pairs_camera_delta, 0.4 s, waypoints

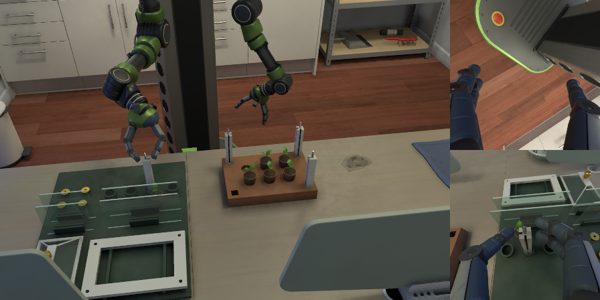R -225 13 1157, 11 96 -27, -99 9 -7, 31, tips 0 -25 145, 12 24 147, -12 24 146. L 122 -171 1920, -29 65 70, -87 -48 9, 126, tips 0 75 145, 12 -74 147, -12 -74 147. Base. Camera 1640, -3 -78 -63

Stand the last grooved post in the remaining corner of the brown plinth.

R: position x=+1 y=+19 z=+16 grip=-1 thumb thumb_x=+0 thumb_y=+0 thumb_z=+0 index index_x=+0 index_y=+0 index_z=+0 middle middle_x=+0 middle_y=+1 middle_z=+0 | L: position x=+0 y=+0 z=+0 rotation rx=+0.0 ry=-0.1 rz=+0.1 | base forward=+0 left=+0 turn_left=+0.0
